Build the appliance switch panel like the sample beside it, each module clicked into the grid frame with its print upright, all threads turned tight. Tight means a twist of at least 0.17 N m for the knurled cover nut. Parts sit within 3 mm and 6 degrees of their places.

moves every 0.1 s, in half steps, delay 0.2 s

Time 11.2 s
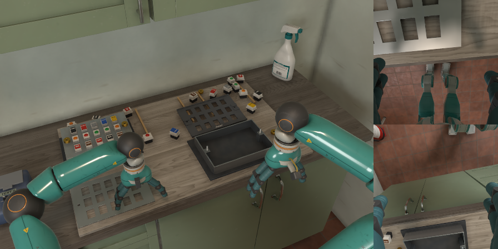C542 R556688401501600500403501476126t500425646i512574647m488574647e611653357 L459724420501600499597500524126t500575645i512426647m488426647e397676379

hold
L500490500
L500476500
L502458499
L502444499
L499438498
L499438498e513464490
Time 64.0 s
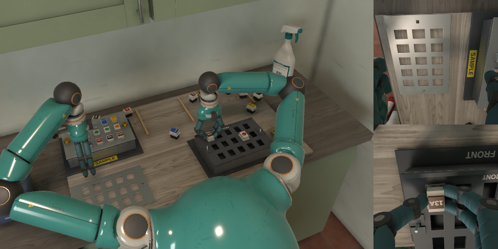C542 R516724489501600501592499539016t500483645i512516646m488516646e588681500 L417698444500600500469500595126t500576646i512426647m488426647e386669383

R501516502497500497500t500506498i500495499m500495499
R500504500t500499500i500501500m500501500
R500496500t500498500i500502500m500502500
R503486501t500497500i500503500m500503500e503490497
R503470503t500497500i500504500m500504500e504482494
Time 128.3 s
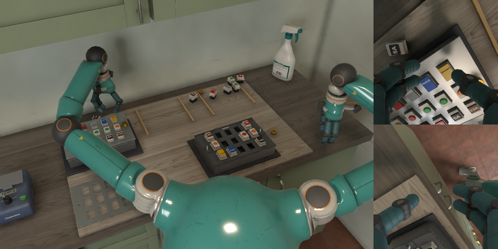C542 R612706469500600500490500401045t500469645i512530646m488531647e658674417 L416715523501600500597499475041t500530645i512471647m488472647e404680453

L460530523501488502500
L485532510501494502500
L497520503
hold
L500500500
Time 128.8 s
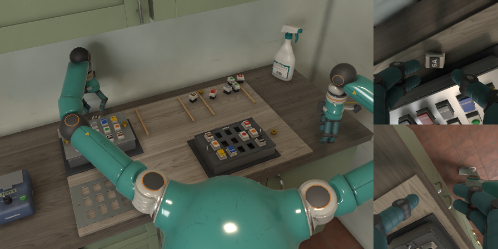C542 R612706469500600500490500401045t500469645i512530646m488531647e658674417 L401721530500600500599500488041t500530645i512471647m488472647e407683458

hold
L500504500500498500500
L500522500
L500540500500498500500
L500544500
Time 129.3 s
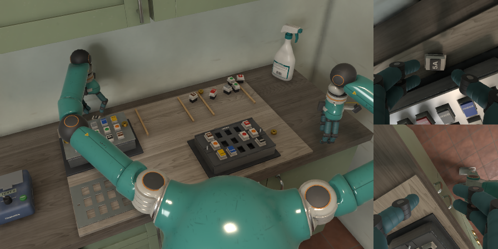C542 R612706469500600500490500401045t500469645i512530646m488531647e658674417 L401723530500600500599500489041t500530645i512471647m488472647e407683458

L501538502t500496500i500504500m500504500
L501524502t500489500i500511500m500511500
Lt500497499i500503499m500503499
Lt500498500i500502500m500502500
L500500500t500498499i500502499m500502499
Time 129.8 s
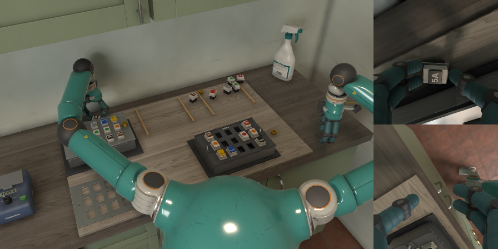C542 R612706469500600500490500401045t500469645i512530646m488531647e658674417 L401732530500600500599500490029t500524645i512477647m488477647e405686457

Lt500492499i500507499m500507499
Lt500487497i500510498m500510498
Lt500487496i500510497m500510497
Lt500487496i500510497m500510497
hold
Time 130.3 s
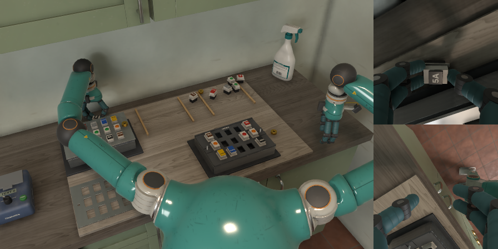C542 R612706469500600500490500401045t500469645i512530646m488531647e658674417 L401732530500600500599500490027t500522645i512478646m488478646e405686457

L500496500i500510497
L500478500
L502454499502498499500
L503428497500492500500
L511414496500486500500
L540426488500476500500
